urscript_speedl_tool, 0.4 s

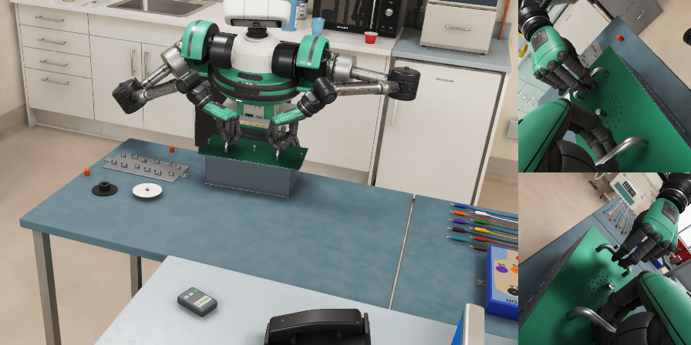R -45 780 1759, 16 97 -19, 95 -20 -24, 0, tips 15 43 124, 22 51 125, 6 51 123, -10 43 56, -22 42 51. L 111 768 1719, -8 99 -14, 97 5 -24, 5, tips 16 -38 123, 24 -58 125, 7 -58 124, -10 -43 55, -22 -42 51. Base. Camera 1750, 3 45 89, 100 -6 0

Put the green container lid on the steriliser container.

speedl(in_tool([0.001, -0.003, 0.005, 0.00, 0.00, 0.00]), a=5) # right
rq_move(255) # right
set_thumb([-0.007, -0.032, 0.010]) # right
set_index([0.006, 0.033, 0.012]) # right
set_middle([0.000, 0.013, 0.005]) # right
set_ring([0.000, 0.000, 0.000]) # right
set_little([0.000, 0.000, 0.000]) # right
speedl(in_tool([0.001, 0.001, 0.004, 0.00, 0.00, 0.00]), a=5) # left
rq_move(235) # left
set_thumb([-0.004, 0.039, 0.015]) # left
set_index([0.002, -0.019, 0.006]) # left
set_middle([0.002, -0.022, 0.009]) # left
set_ring([0.000, 0.000, 0.000]) # left
set_little([0.000, 0.000, 0.000]) # left
set_base([0.000, 0.000, 0.000])
